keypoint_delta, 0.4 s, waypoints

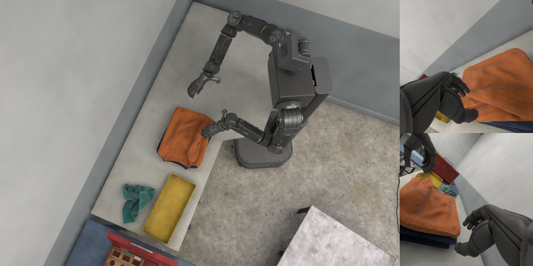R -78 1844 785, -27 93 -26, -68 -37 -63, 37, tips 12 15 104, 18 64 105, 3 64 105, -10 64 102, -24 66 91. L -4 1844 545, -18 98 -4, 95 18 24, 36, tips 13 -15 104, 17 -63 105, 3 -64 105, -11 -64 102, -23 -66 91. Base. Camera 2825, -3 96 28, 100 3 0

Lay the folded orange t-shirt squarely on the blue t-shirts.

R500500499503502503497498498t500500500i500500500m500500500r500499500l500500500 L456519353507501496495500527t500500500m500500500r500500500l500500500
